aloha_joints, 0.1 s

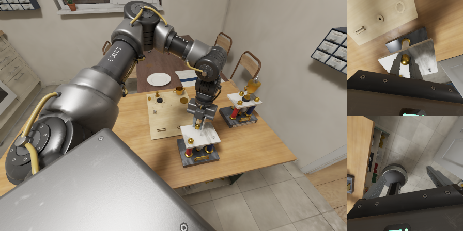R joints 127 40 -129 101 -72 25 145, 527 -352 265, 0 0 -100, 0 -100 0, 110. L joints 108 30 -115 112 -68 15 7, 464 211 159, -12 -4 -99, 28 -96 0, 22. Torso joints 763. Base. Head 41 48. Camera 110 52 637, 51 44 -74, 65 -76 0
[1.881, 0.523, -2.015, 1.958, -1.191, 0.269, 0.115, 0.20, 2.213, 0.690, -2.244, 1.756, -1.255, 0.431, 2.539, 1.00, 0.763, 0.000, 0.000, 0.000, 0.711, 0.834]

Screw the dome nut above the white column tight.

[1.884, 0.528, -2.021, 1.966, -1.182, 0.259, 0.179, 0.34, 2.213, 0.688, -2.243, 1.756, -1.254, 0.431, 2.541, 1.00, 0.763, 0.000, 0.000, 0.000, 0.711, 0.834]
